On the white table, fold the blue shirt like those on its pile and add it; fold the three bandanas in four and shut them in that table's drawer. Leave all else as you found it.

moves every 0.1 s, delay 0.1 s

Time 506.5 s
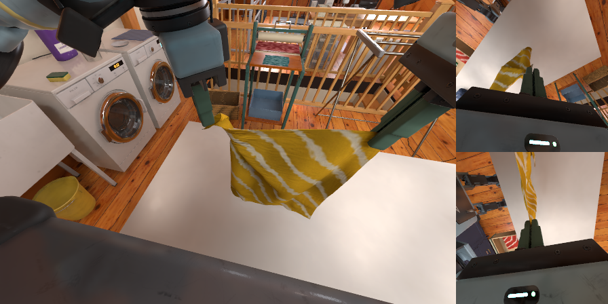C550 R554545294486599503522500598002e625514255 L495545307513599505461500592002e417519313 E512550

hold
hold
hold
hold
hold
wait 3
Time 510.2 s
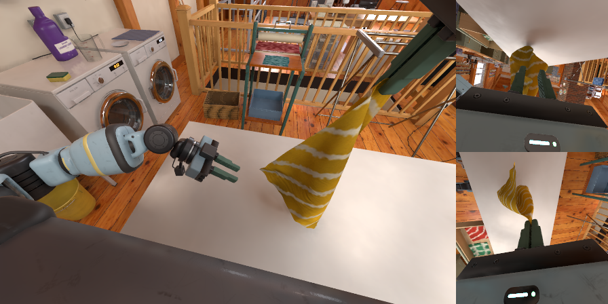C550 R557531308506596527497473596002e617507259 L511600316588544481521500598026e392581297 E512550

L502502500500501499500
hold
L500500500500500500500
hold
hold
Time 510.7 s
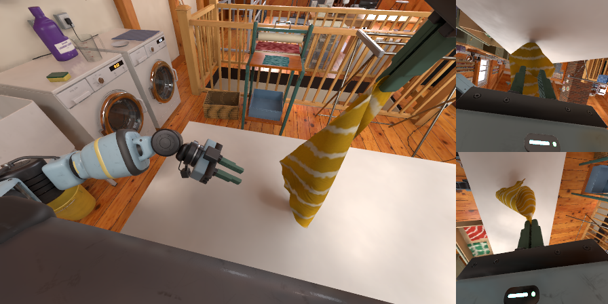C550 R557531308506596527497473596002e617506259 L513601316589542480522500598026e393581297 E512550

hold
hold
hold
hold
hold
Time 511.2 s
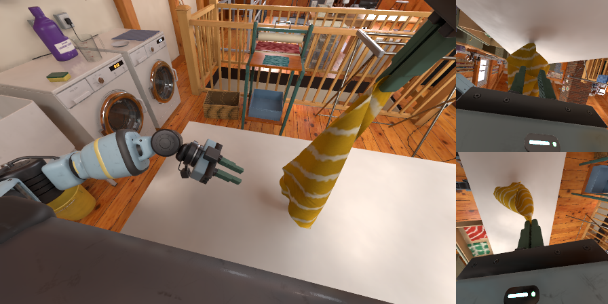C550 R557531308506596527497473596002e617506259 L512601316589542480522500598026e393581297 E512550

hold
hold
hold
hold
hold
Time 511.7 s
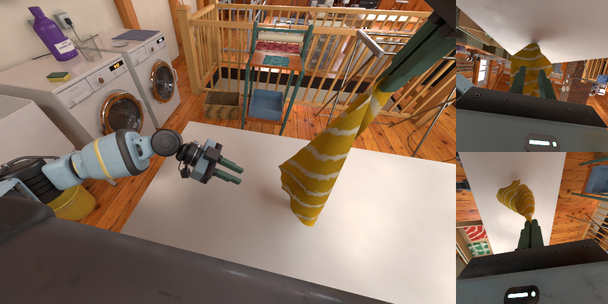C550 R557531308506596527497473596002e617506259 L512601316589542480522500598026e393581297 E512550

hold
hold
hold
hold
hold
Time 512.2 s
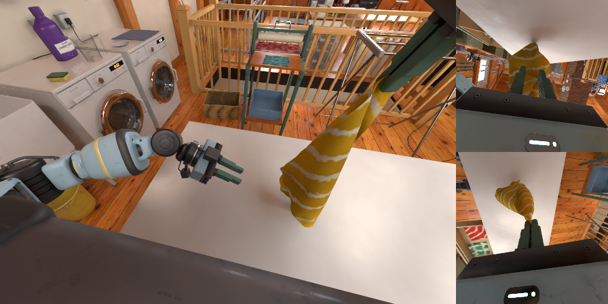C550 R557531308506596527497473596002e617506259 L512601316589542480522500598026e393581297 E512550

hold
hold
hold
hold
hold
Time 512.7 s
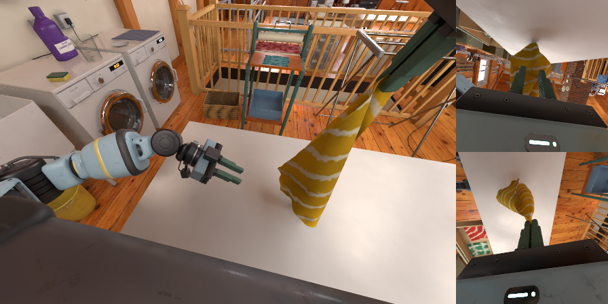C550 R557531308506596527497473596002e617506259 L512601316589542480522500598026e393581297 E512550

hold
hold
hold
hold
hold
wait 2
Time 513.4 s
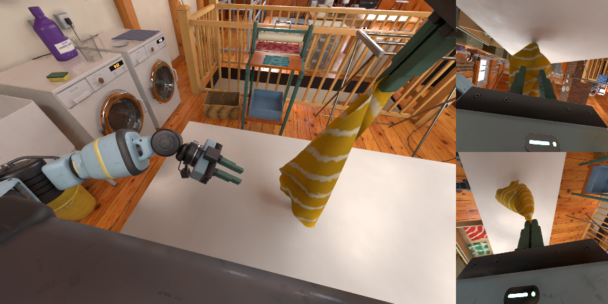C550 R557531308506596527497473596002e617506259 L512601316589542480522500598026e393581297 E512550

hold
hold
R500500500500497499500 L501499500500501499500
R500499500500495498500 L502497501500503499500
R500498500500493498500 L503496502499504498500
R501498501500491498500 L503496502499505497500
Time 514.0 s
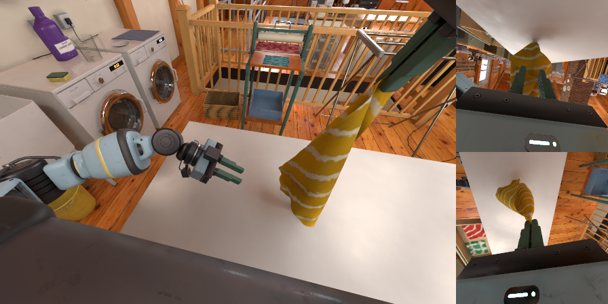C550 R557531308506596527492474596002e617507259 L513600316588541478524499597026e394582297 E512550

R501498501500490497500 L503496501499506497500
R500498500500490497500 L504495502499506498500
R500498500499490497500 L504496502498506498500
R501498500499490497500 L504495501498506497500e509502506
R500498500500490497500e500499499 L503496501499506497500e509501505
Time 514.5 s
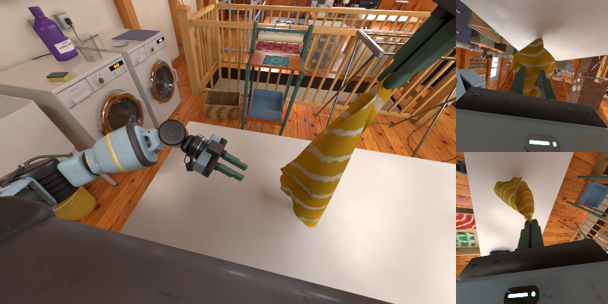C550 R558530309506596527473476593002e617507260 L515598317587536467535501594026e399584300 E512550

R500498500500490497500 L503496501499506497500
R500499500499490497500 L503495501499506497500
R500501500499490498500 L504497500499506497500
R500500500500490498500 L504496501499506498500
R500500500500490497500 L503496501499505499500
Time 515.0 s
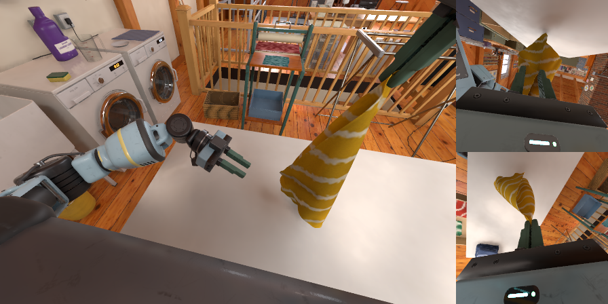C550 R558529308506596527456478587002e617507260 L517596317585531458544500590026e404586301 E512550

R500500500499490497500 L503496501499505499500
R500500500499490497500 L503497500499505498500
R500500500499490497500e500495496 L503497501499505498500
R500500500500490497500e500490492 L503497501499505499500
R500499500500490498500 L503497500500505499500
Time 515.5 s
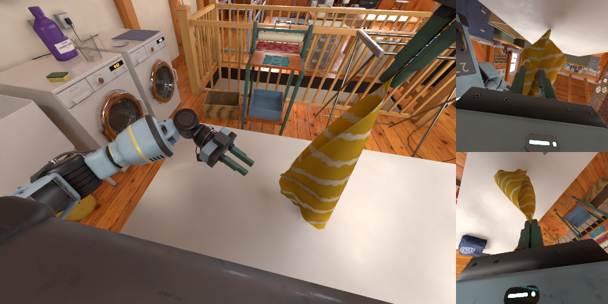C550 R558529308506596527438483576002e617506259 L519594318581527448554500584026e411586304 E512550

R500500499499490498500 L503497500500505499500
R500500500499490497500 L503498501499505499500
R500500500500490497500 L503498500499505499500
R500500500500492498500 L502498500499504499500
R500500500500495498500 L502498500499503499500
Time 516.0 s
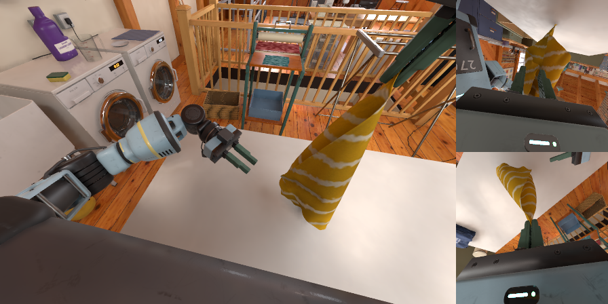C550 R558529308506596527425486564002e617506259 L520593318576525441561500579026e415586306 E512550

R500500500500497499500
hold
hold
hold
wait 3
L505498501500503500500
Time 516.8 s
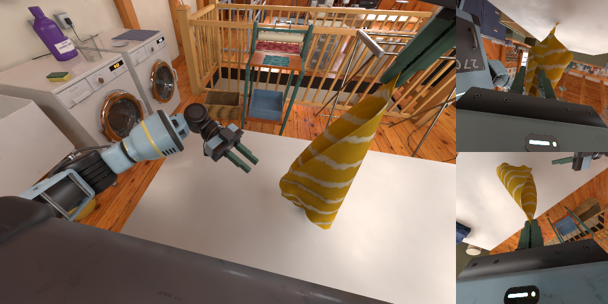C550 R558529308506596528421487560002e617507259 L521592318575524438563500577026e417586307 E512550

L510496502500506499500
L515494501499508499500
L518494500499510499500
L519494499499512499500
L518496497499511499500e534490508
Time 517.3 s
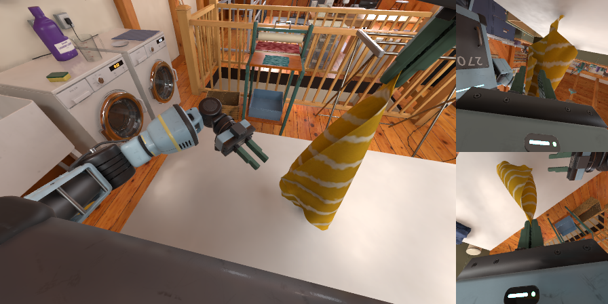C550 R558529308506596528421488560002e617507259 L529589318564522426575500566026e433584311 E512550

L516499493500507499500
L514502490
L512504486500501500500
L511505483
L511505483
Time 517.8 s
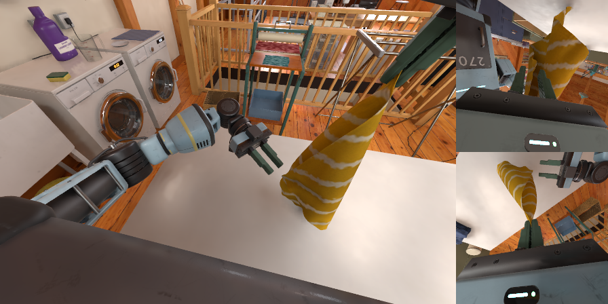C550 R558529308506596528421487560002e617507259 L536590312559521422580500560026e440584311 E512550

L511504484
L509504487
L507503491
hold
hold
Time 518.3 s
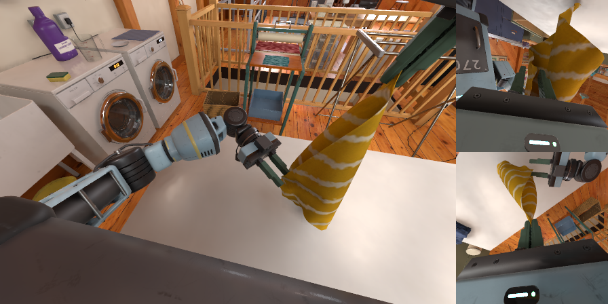C550 R558529308506596528421487560002e617507259 L541592306559521422580500560026e442586310 E512550

hold
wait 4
L501500498
L503501497500499500500
L502501497
hold
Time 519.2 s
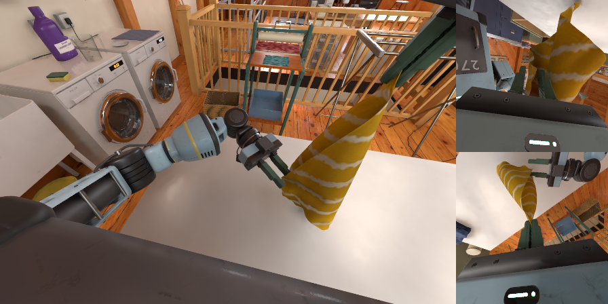C550 R558529308506596528421487560002e617507259 L541592305560521423579500561026e442587310 E512550

L500500500
hold
L500500500500500500474
hold
hold
hold
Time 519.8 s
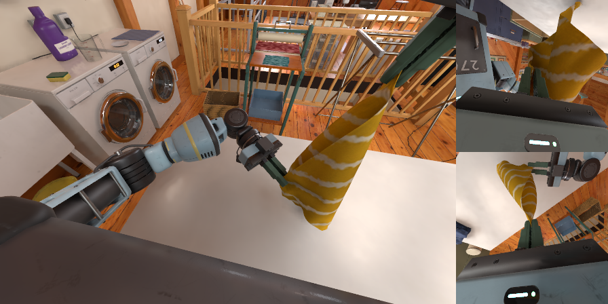C550 R558529308506596528421487560002e617507259 L541592305560521423579500561002e441587309 E512550

hold
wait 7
R501501498499503501500 L495499500501498502500e489496503
R502503496498505502500 L489497500504495504500e478493504
R502504493498508503500 L482494501506492506500e468491503
R503506491498510504500 L477492501508491507500e462487503
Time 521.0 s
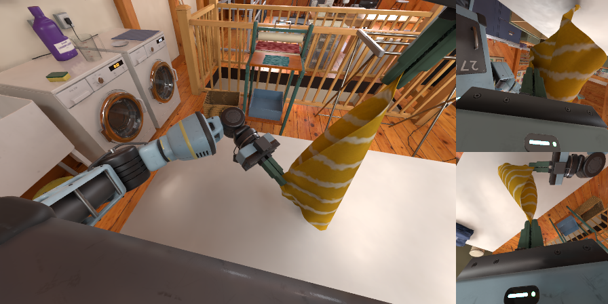C550 R558530307505597526425487565002e618507258 L538591305563527427576501565002e433584311 E512550

R504507491497511505500 L476492500508490508500
R505506492497512505500 L478491500508489509500
R505506492497511505500 L479490500508489509500
R504506492497511504500 L479489499508490509500
R504506492497511504500 L480488499507491511500
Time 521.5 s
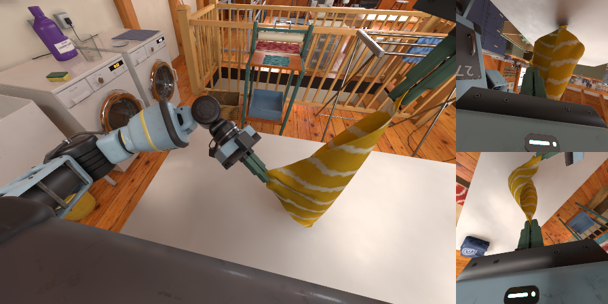C550 R560533303502598521440484578002e621509256 L527586305569545444563501578002e417577311 E512550

R505506492497510503500e506500492 L480487500506492512500
R505506493497510503500 L480486500507492512500
R505505493497510503500 L481485499507492512500
R505506493497509503500 L482484499507492512500
R505506493497509503500 L483483499506492512500e492468502
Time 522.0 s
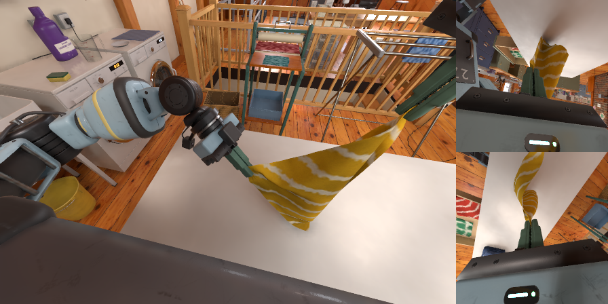C550 R563536299499599516458486589002e625510252 L516579305565566462549502587002e406562312 E512550

R505506493497510503500 L486482499506492512500
R505506492497510503500 L487482499507492512500
R504507492497510503500 L490481499506493513500
R504507493497510503500 L491480499505494514500
R504506493497510503500 L492478500505495515500
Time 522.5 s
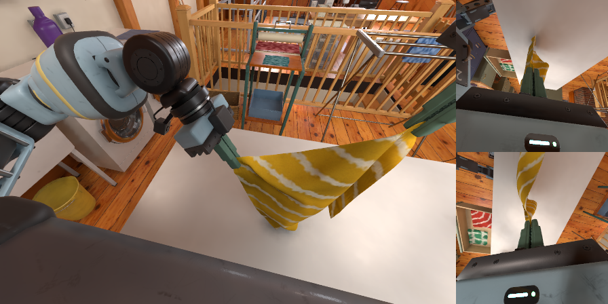C550 R566540294495599510477489597002e629513248 L508568304550584481534501594002e407542314 E512550

R504506492496510503500 L493477499505496515500
R504506492496510502500 L493476499505496514500
R504506493496510502500 L494475499504496514500
R503506493496510502500 L495473500504496515500e522464498
R503507493497510502500 L496473500504496515500
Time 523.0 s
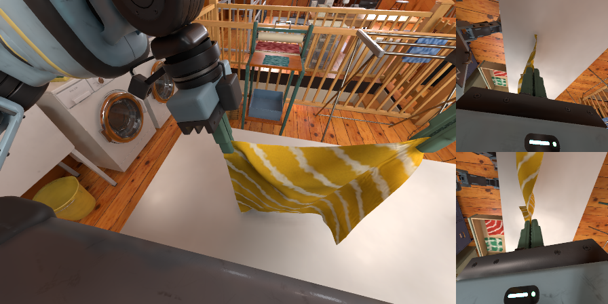C550 R568544290492600504497495600002e632516245 L504555303526596492526501596002e418524315 E512550

R503505494497508502500 L498478499504497512500
R502503496498506502500 L499485499503498508500
R501502498 L499492500501498504500
L500497500500499501500
hold
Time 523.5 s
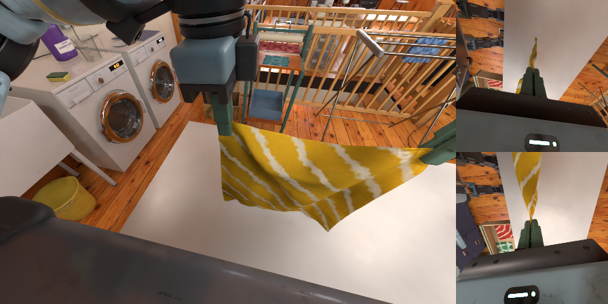C550 R569546288489599502508499600002e633517243 L503546302510599497521501598002e425515314 E512550

hold
L500500500
hold
B497499500
B486495499
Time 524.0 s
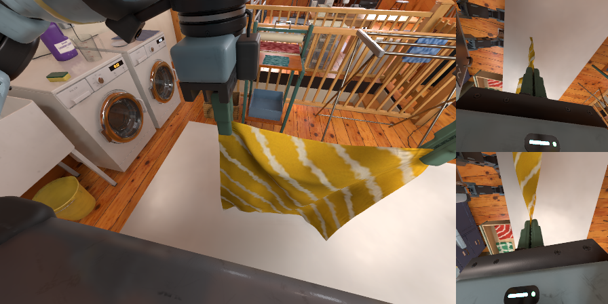C550 R569546288490599502508499600002e633517242 L503546302510599497522500598002e425515313 E512550

B471489499
B461486499
B460485499
R499499499500501500500 B468488498
R499501504 B483494499
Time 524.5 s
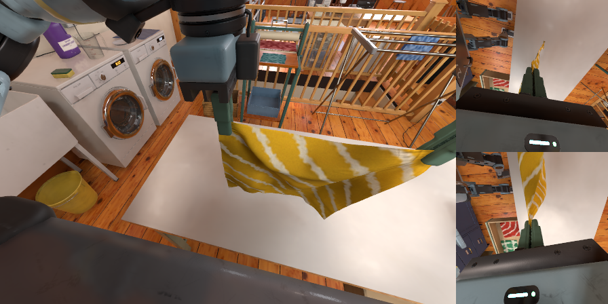C549 R569546288490599503508498600002e633517243 L503546303510599498522500598002e425515314 E512550

hold
hold
hold
hold
hold
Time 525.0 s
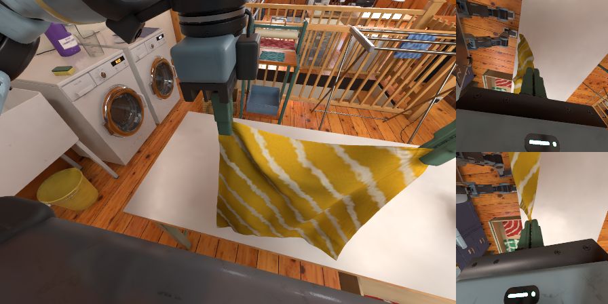C550 R569546288490599501508499600002e633517243 L503546302511599497522501598002e425515313 E512550

hold
hold
hold
hold
hold
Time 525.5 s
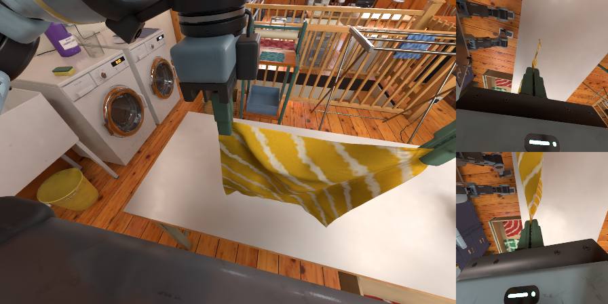C550 R569546288490599502508499600002e633517243 L503546302511599497522500598002e425515313 E512550

E495501
E476504
E446510
E419515
E409517
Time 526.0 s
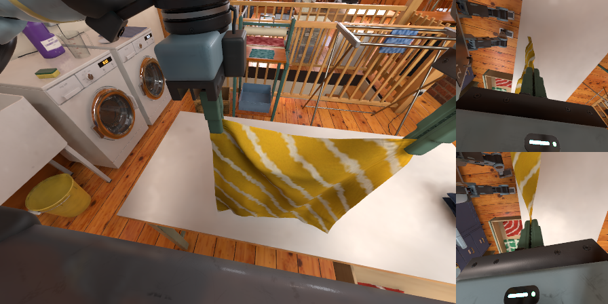C551 R561545296489599500495499600002e631516260 L494546302511599499509500600002e415515303 E504551

E423515
E452510
hold
hold
hold
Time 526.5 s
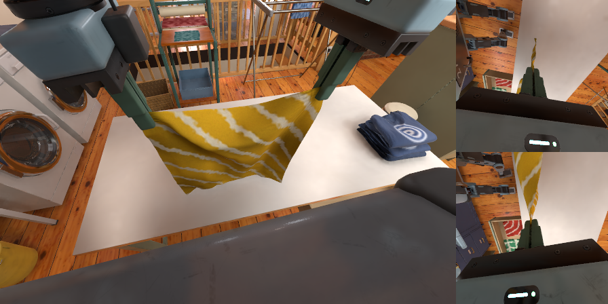C555 R539545312490599497464499593002e617516300 L474545297511599502477500597002e398514273 E486555

hold
hold
hold
hold
hold
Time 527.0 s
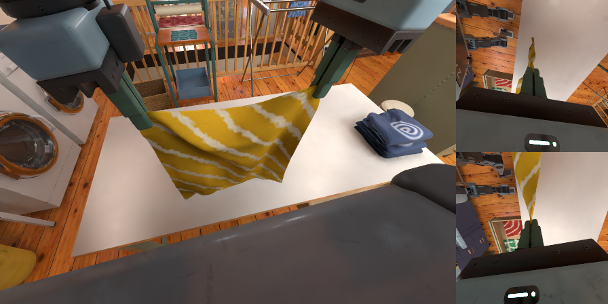C555 R539545313490599497464499593002e616516300 L474545297511599502477500597002e398514272 E486555

hold
hold
hold
hold
hold
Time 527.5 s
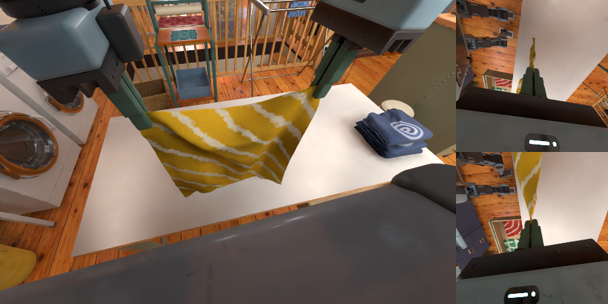C555 R539545313490599497464499593002e616516300 L474545297511599502477500597002e398514272 E486555

hold
hold
hold
hold
hold
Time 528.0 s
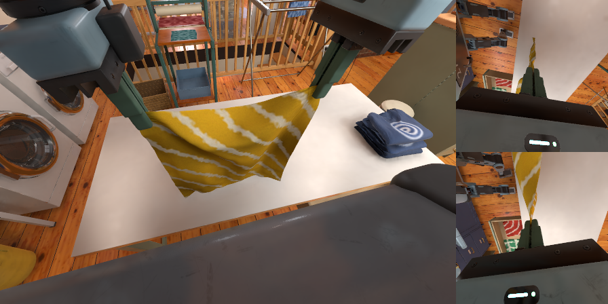C555 R539545313490599497464499593002e616516300 L474545297511599502477500597002e398514272 E486555

hold
hold
hold
hold
hold
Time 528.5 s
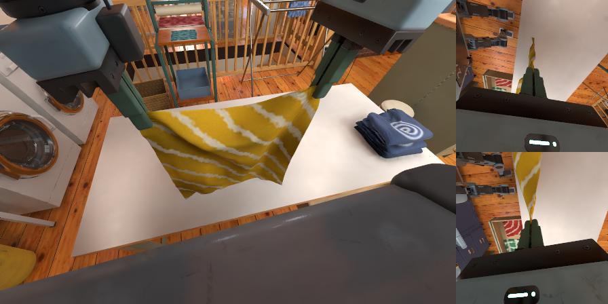C555 R539545313490599497464499593002e616516300 L474545297511599502477500597002e398514272 E486555

hold
hold
hold
hold
hold
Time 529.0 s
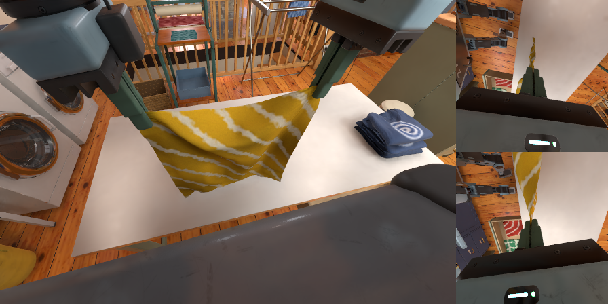C555 R539545313490599497464499593002e616516300 L474545297511599502477500597002e398514272 E486555

hold
R502500496497500499500 L501500496497500500500
R505500492495501498500 L502500491494500500500
R508500488492501496500 L503500486491500499500
R510500483489501495500 L505500481489500499500
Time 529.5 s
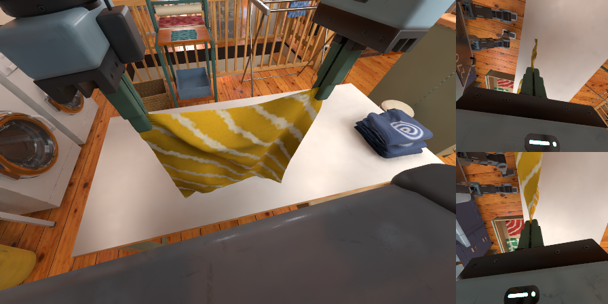C555 R540545310492599492465505593002e617516300 L474545294511599496477506597002e399515273 E486555

R509500482487501495500 L505500480487499499500
R509500481487501495500 L504500480486499499500
R508501481486500495500 L503500480485500498500
R507501481485500496500 L502501479485500496500
R506501480485500496500 L503502479486500496500
